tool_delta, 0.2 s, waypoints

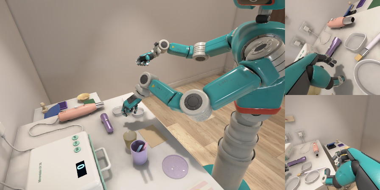R -25 301 773, -30 50 -81, -94 0 35, 13, tips 11 15 72, 11 47 73, 4 29 50, -7 26 44, -14 26 39. L -76 413 533, -4 100 5, 95 2 30, 28, tips 10 -12 82, 16 -50 83, 4 -50 83, -7 -27 44, -14 -25 39. Camera 459, -3 52 85, 100 6 0

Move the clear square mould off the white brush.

R500500500500500500499t500500500i500500499m500500500r500500500l500500500 L522502502502501501493t500495500i500505500m500504500r500500500l499500500
